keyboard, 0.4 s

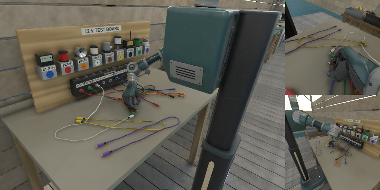R -10 535 885, 33 92 -20, -50 -1 -87, 6, tips 18 31 106, 18 60 107, 7 44 74, -10 40 66, -21 39 59. Base. Camera 557, 2 46 89, 100 -5 0

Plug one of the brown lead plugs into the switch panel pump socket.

> d9 f20 s5 q1 x1 thumb 0 -1 2 index 0 5 2 middle 0 0 2 ring 0 0 2 little 0 0 1
